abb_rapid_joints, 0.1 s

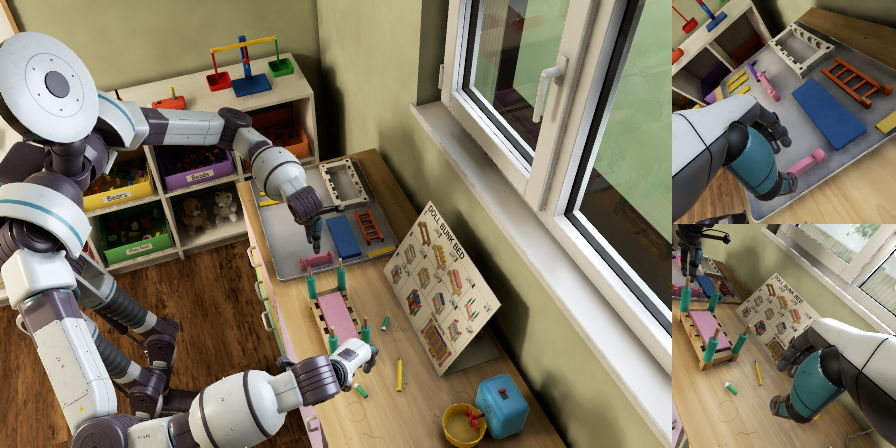R joints 64 51 -31 88 88 -69 -39, 777 -334 275, 8 13 -99, 56 81 15, 40, tips 22 28 153, 33 88 154, 9 88 154. L joints 69 44 -65 106 50 -115 158, 620 243 103, 7 -20 -98, 25 -95 21, 41, tips 21 -27 153, 34 -88 155, 9 -88 154. Torso joints 495. Base. Camera 843 -1106 1564, -8 70 -71, 100 6 -5
T_ROB_R: MoveAbsJ [63.8,50.7,-30.9,87.7,88.4,-69.2,-38.5], vmax, fine, tool0;
T_ROB_R: g_MoveTo 39.8;
T_ROB_R: Set_thumb [21.6,28.0,153.3];
T_ROB_R: Set_index [33.3,87.9,154.3];
T_ROB_R: Set_middle [9.1,88.5,154.5];
T_ROB_L: MoveAbsJ [68.6,43.6,-64.8,106.3,50.3,-115.1,158.1], vmax, fine, tool0;
T_ROB_L: g_MoveTo 40.7;
T_ROB_L: Set_thumb [21.4,-27.1,152.8];
T_ROB_L: Set_index [33.8,-88.2,154.5];
T_ROB_L: Set_middle [9.2,-88.1,154.4];
Set_torso [495.4];
Set_base [0.0,0.0,0.0];

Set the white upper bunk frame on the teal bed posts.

T_ROB_R: g_MoveTo 40.0;
T_ROB_R: Set_thumb [21.4,27.8,153.3];
T_ROB_R: Set_index [33.3,88.1,154.4];
T_ROB_R: Set_middle [9.1,88.0,154.1];
T_ROB_L: MoveAbsJ [67.8,43.6,-63.5,106.2,50.1,-113.8,155.2], vmax, fine, tool0;
T_ROB_L: Set_thumb [21.1,-26.6,152.6];
T_ROB_L: Set_index [33.6,-88.7,154.5];
Set_base [0.0,0.1,0.0];
